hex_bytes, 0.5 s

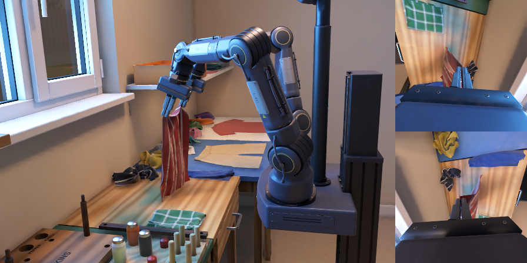R -69 249 1564, -39 92 10, 89 40 -23, 3. L -123 246 1360, -39 92 10, -89 -40 23, 3. Base. Camera 1353, -1 23 97, 100 4 0

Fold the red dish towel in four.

7EB64870D8348127F5F388499BF70B7CA80C806F3E800800800
